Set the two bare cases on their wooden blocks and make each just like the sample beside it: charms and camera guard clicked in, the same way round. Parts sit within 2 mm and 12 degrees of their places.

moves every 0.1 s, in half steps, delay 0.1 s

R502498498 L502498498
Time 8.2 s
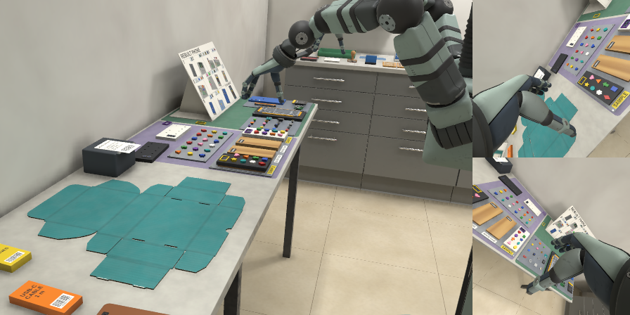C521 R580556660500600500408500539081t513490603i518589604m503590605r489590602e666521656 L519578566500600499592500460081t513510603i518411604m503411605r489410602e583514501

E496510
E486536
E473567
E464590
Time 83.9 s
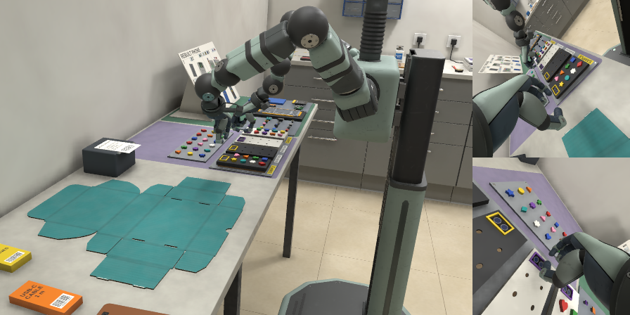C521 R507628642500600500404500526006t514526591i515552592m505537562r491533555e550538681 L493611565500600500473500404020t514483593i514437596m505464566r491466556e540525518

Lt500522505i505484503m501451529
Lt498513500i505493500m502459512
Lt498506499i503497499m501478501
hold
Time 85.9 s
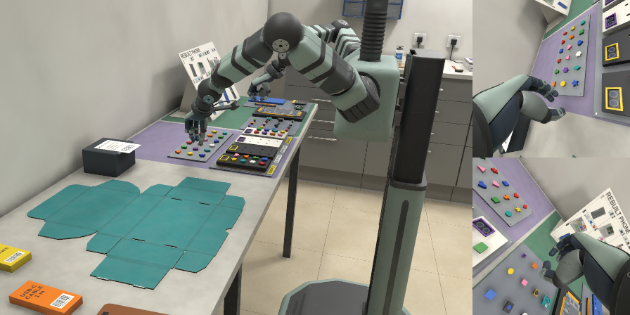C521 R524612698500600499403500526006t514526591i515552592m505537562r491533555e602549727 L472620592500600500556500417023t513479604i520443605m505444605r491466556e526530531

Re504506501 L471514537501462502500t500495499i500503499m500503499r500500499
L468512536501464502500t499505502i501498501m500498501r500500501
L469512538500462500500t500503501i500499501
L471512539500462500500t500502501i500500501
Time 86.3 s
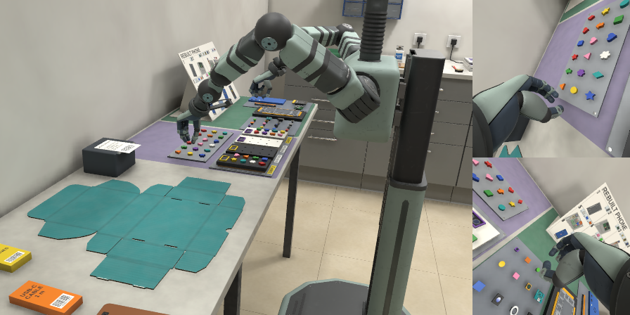C521 R525611702500600500403500526006t514526591i515552592m505537562r491533555e606551728 L465623601500600500577500436016t513474604i520445605m505446605r491466555e522531543

R504498499 L473512539500464500500i500501500
L473514537500464500500
L472518535500464500500r500500499
L480526524500472500500
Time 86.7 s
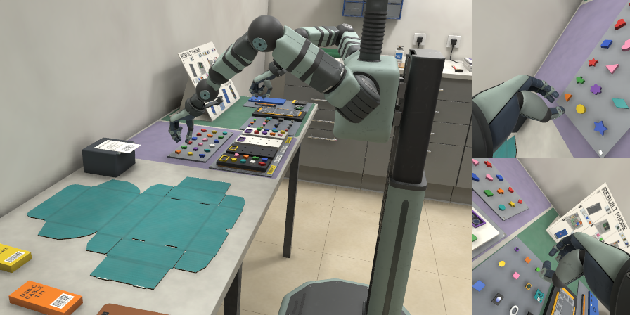C521 R525611702500600500403500526006t514526591i515552592m505537562r491533555e606551728 L458626610500600500592499461019t513476605i520445606m505445605r491466556e518534558

L491534511
L498526501501496502500
L501510496
hold
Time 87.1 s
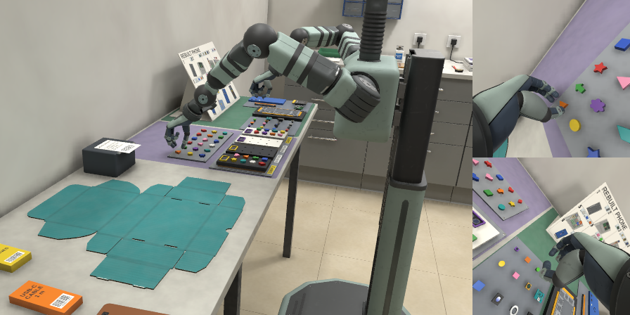C521 R525611702500600500403500526006t514526591i515552592m505537562r491533555e606551728 L455632614500600500596500473019t513476605i520445606m505445605r491466555e516540566

hold
hold
hold
hold
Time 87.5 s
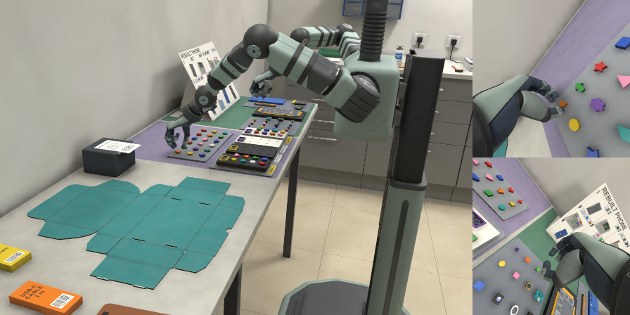C521 R525611702500600500403500526006t514526591i515552592m505537562r491533555e606552728 L455632614500600500596500473019t513476605i520445606m505445605r491466555e516540566

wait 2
R499496496 L501498496
hold
R501498496
hold
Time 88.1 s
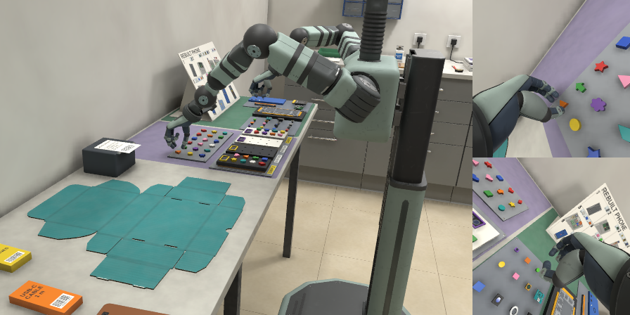C521 R525611702500600500403500526006t514526591i515552592m505537562r491533555e606551728 L455632614500600500596500473019t513476605i520445606m505445605r491466555e516540566

hold
L501506498
L501514498
L501518498
L501516498
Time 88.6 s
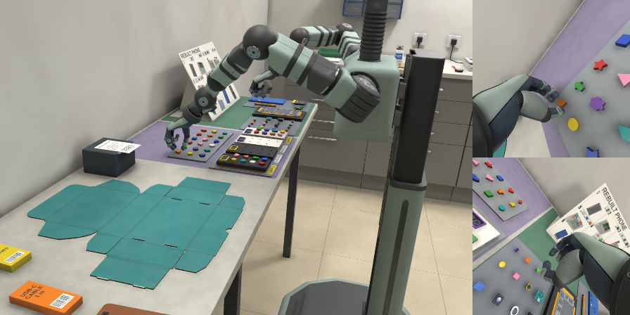C521 R525611702500600500403500526006t514526591i515552592m505537562r491533555e606551728 L455634614500600500596500473019t513476605i520445606m505445605r491466555e515541566

hold
hold
L503498497
hold
